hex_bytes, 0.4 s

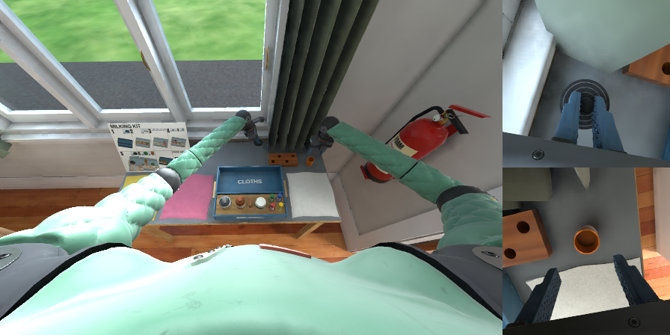R 364 769 583, -1 100 0, 100 1 2, 63. L 41 808 713, 42 91 4, 10 0 -100, 15. Base. Head 0 57. Camera 901, 0 85 53, 100 0 0

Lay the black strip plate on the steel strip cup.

7FD7FC7FC8008008006CF698B44651800800800EA3800800800800800
